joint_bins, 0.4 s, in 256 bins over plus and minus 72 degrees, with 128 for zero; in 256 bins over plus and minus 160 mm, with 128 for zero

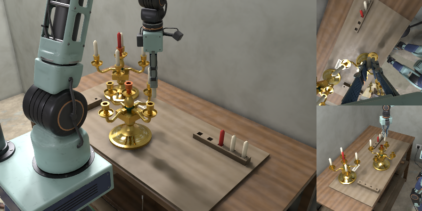R joints -7 15 9 111 -4 53 63, 453 111 1097, 3 0 -100, -70 -71 -2, 15. Torso joints 441. Base. Camera -275 -615 1613, 62 60 -51, 70 -71 1

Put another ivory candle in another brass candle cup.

116 113 135 139 130 132 146 13 128 128 128 128
